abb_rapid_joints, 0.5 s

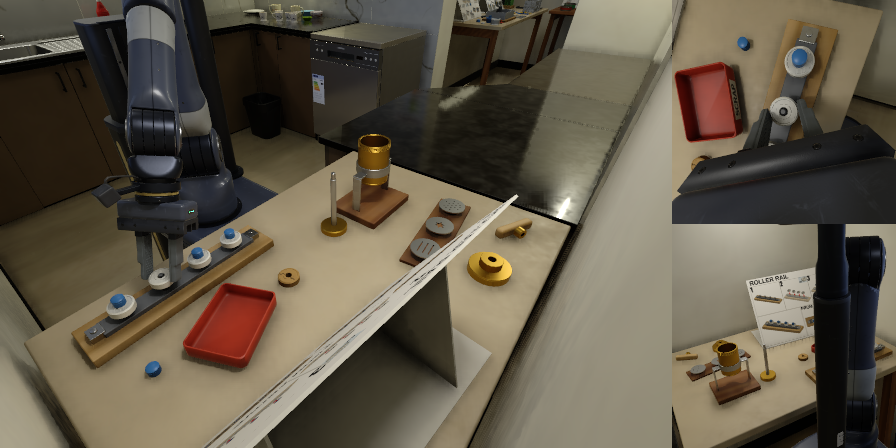R joints 39 6 118 -16 32 -149, 323 -252 60, 23 -38 -90, -85 -53 0, 39. Torso joints 380. Base. Camera 816 -394 482, -50 61 -61, 78 63 -1
MoveAbsJ [38.5,5.6,117.9,-16.2,32.4,-148.7], vmax, fine, tool0;
g_MoveTo 38.8;
Set_torso [380.0];
Set_base [0.0,0.0,0.0];

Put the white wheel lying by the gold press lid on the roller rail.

MoveAbsJ [38.5,6.5,118.7,-17.1,30.6,-147.6], vmax, fine, tool0;
g_MoveTo 52.8;
Set_base [0.0,0.1,0.0];
